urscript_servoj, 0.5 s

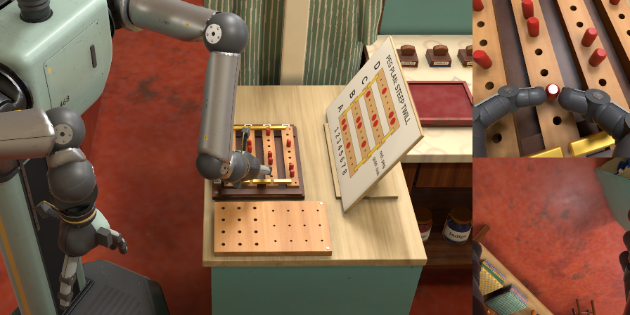R joints 158 59 -144 119 -85 30 45, 421 -383 282, 0 0 -100, 0 100 0, 126, tips 0 -75 145, 23 74 147, 0 74 147, -23 74 147. L joints 101 -7 -147 93 -80 19 5, 450 251 25, -11 74 -66, 99 16 1, 9, tips 0 15 129, 23 -95 136, 0 -12 131, -23 -95 135. Torso joints 774. Base. Camera 1007 -999 1300, -32 67 -67, 90 44 1
servoj([2.7616, 1.0340, -2.5126, 2.0723, -1.4790, 0.5230, 0.7915]) # right
rq_move(0) # right
set_thumb([0.000, -0.075, 0.145]) # right
set_index([0.023, 0.074, 0.147]) # right
set_middle([0.000, 0.074, 0.147]) # right
set_ring([-0.023, 0.074, 0.147]) # right
servoj([1.7704, -0.1232, -2.5679, 1.6203, -1.4013, 0.3288, 0.0945]) # left
rq_move(237) # left
set_thumb([0.000, 0.015, 0.129]) # left
set_index([0.023, -0.095, 0.136]) # left
set_middle([0.000, -0.012, 0.131]) # left
set_ring([-0.023, -0.095, 0.135]) # left
set_torso([0.774])
set_base([0.000, 0.000, 0.0000])

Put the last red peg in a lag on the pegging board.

rq_move(203) # left
set_thumb([0.000, 0.023, 0.129]) # left
set_index([0.023, -0.101, 0.130]) # left
set_middle([0.000, -0.021, 0.131]) # left
set_ring([-0.023, -0.102, 0.130]) # left
